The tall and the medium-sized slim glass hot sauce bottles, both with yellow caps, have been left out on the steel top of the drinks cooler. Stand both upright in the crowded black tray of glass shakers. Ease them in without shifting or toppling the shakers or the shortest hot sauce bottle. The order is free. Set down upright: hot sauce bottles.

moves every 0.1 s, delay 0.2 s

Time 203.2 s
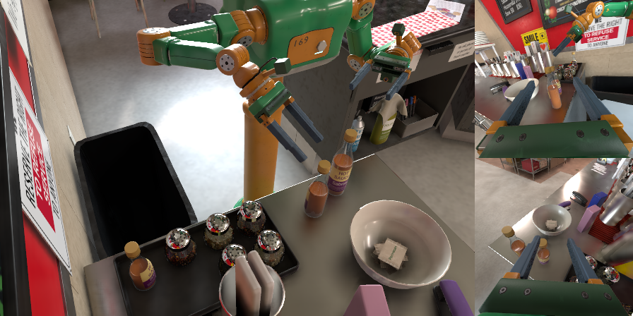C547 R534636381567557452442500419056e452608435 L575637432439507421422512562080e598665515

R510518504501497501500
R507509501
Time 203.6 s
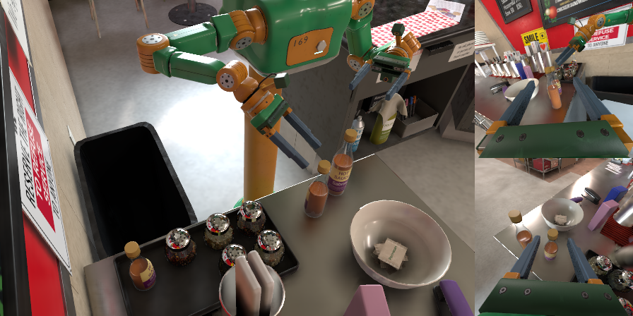C547 R537645385570557457448500414056e451613436 L576637432439507421422512562080e598665515

hold
R503502499
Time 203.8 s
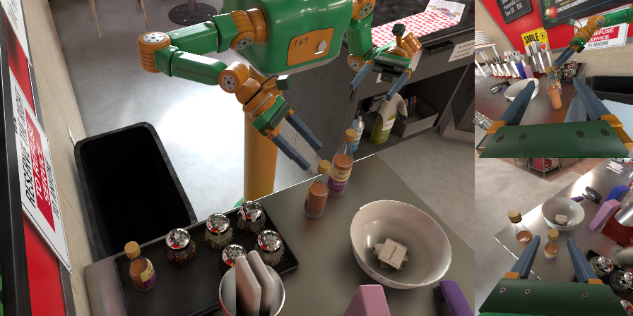C547 R538646385570557458448500414056e451612436 L576637432439507421422511561080e598665515

R508506496
R513511494
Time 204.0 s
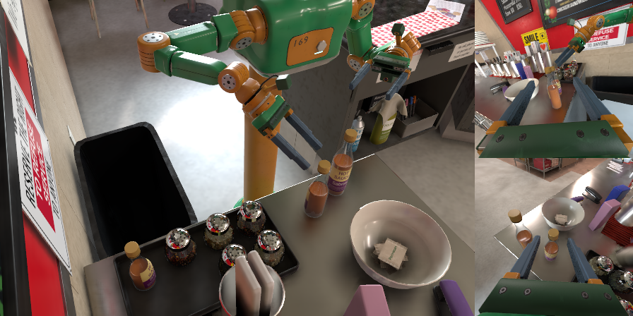C547 R538646385570557458448500414056e451612436 L575637432439507421422512561080e598665516

R516514493
R517514493
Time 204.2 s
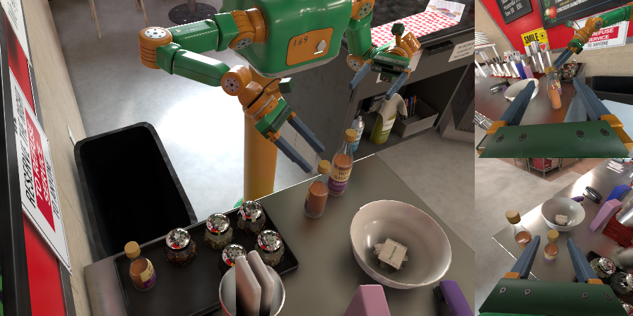C547 R540647383570557458448500414056e453608434 L575637432439507421422512561080e598665515

R516512494
R512509495
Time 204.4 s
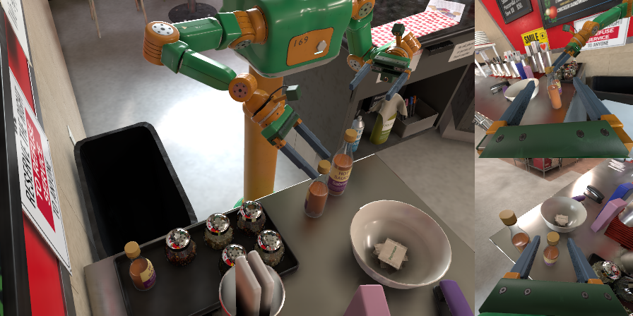C547 R543651381570557458448500414056e457603430 L576637432439507421422512561080e598665515

R507506497
R503503499
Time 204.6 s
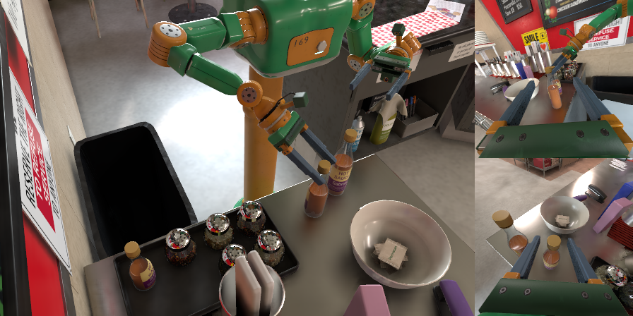C547 R547653380570557458449500414056e461602427 L576637432439507421422511561080e598665516

hold
hold
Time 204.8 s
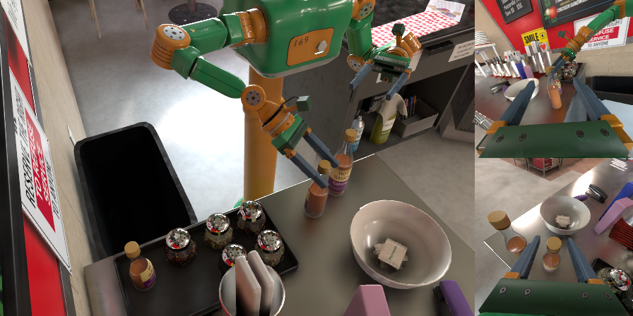C547 R548654379570557458448500414056e462602425 L576637432439507421422512561080e598665516

R500499501500500500460
R500499501501500500460
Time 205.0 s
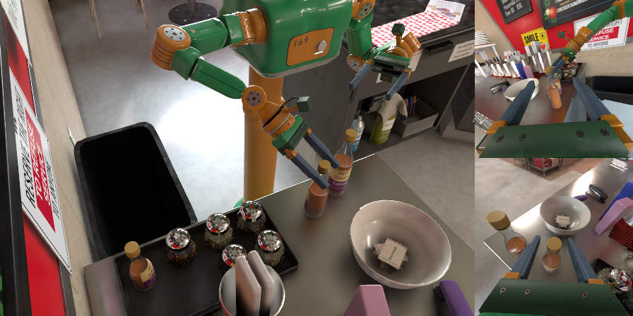C547 R548654379570557457448500414056e463602425 L576637432439507421422512561080e598665516

R500500501500500500460
R500500501500500500469
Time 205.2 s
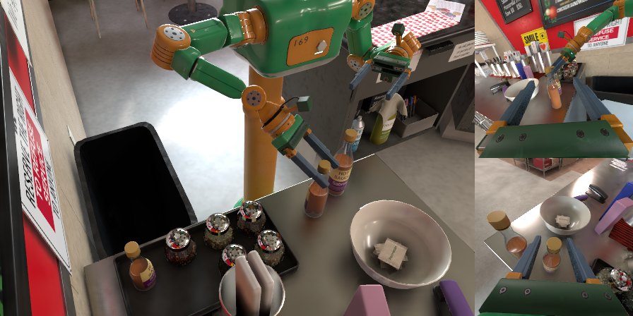C547 R548654379570557458448500414041e463602425 L576637432439507421422512561080e598665516

hold
hold
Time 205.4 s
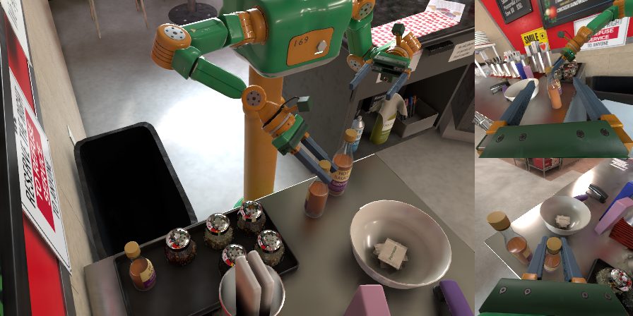C547 R548654379570557458448500414025e463602425 L576637432439507421422512561080e598665516

hold
hold
